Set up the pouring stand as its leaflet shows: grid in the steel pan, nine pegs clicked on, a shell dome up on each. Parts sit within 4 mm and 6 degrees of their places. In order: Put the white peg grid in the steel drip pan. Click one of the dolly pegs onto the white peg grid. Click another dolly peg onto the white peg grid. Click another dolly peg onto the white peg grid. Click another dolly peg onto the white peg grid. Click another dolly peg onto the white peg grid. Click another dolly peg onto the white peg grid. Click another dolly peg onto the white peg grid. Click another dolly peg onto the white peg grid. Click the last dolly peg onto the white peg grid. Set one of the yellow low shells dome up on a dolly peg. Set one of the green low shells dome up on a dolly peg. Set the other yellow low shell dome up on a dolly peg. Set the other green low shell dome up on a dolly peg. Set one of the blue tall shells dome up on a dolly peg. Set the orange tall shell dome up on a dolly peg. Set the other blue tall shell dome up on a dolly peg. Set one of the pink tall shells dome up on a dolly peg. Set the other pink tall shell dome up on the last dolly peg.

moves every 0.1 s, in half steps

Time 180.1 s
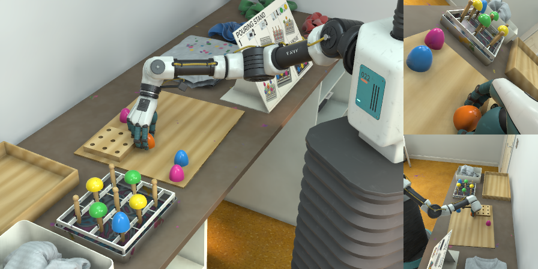C533 R457747615500600500464500407036t515521624i524571625m506571625r490540564l479539558e542689634

R504464499i499494499m500496499r500500497l501500497
R500442492500502500500t500508499r500500497l501501497
R495430479500504500500
R488426458502508498500r500500497l500500498
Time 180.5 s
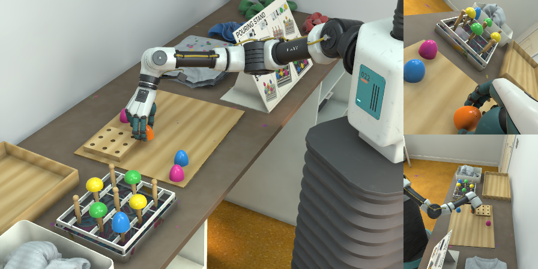C533 R456737613500600500463500407034t515521624i524570625m506570625r490540561l479540555e542685638

R482428432502514498500t501508499r500500497l500500498
R476432413500518498500t501509498i499494499m500496499l500500498
R474436403500520500500m500495499r500501498l500501498
R473438401500522502500t501510498
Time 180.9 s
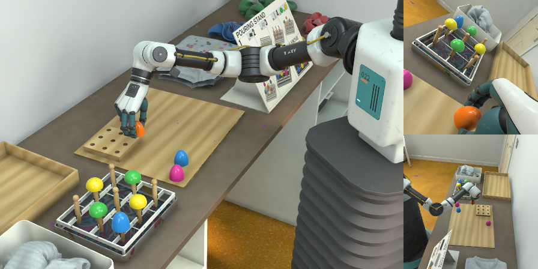C533 R451724597501600501452501412033t515522624i523570625m506569625r490541558l479540552e538688631

R475440401501524504500i500494499r499501499l500501499
R477444401501526504500r499501499l500501499
R481446400500528502500
R484450395500530502500t501510498i499494499r500501499l500501499
